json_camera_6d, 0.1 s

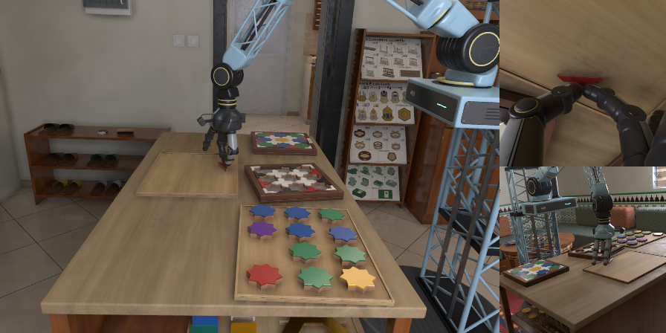R -79 -26 1294, -3 94 34, -46 -32 83, 0, tips 0 -12 174, 30 118 162, 0 9 177, -30 117 164. Base. Camera 466, 4 -94 -34
{"arm": {"position": [-0.079, -0.026, 1.294], "rotation": [-0.889, 0.129, -0.439, -0.456, -0.320, 0.831], "gripper": 0.000, "thumb": [0.000, -0.012, 0.174], "index": [0.030, 0.118, 0.162], "middle": [0.000, 0.009, 0.177], "ring": [-0.030, 0.117, 0.164]}, "base": [0.000, 0.000, 0.000]}

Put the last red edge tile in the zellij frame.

{"arm": {"position": [-0.079, -0.027, 1.293], "rotation": [-0.889, 0.129, -0.438, -0.456, -0.321, 0.830], "gripper": 0.000, "thumb": [0.000, -0.007, 0.172], "index": [0.030, 0.112, 0.166], "middle": [0.000, -0.001, 0.173], "ring": [-0.030, 0.119, 0.162]}, "base": [0.000, 0.000, 0.000]}
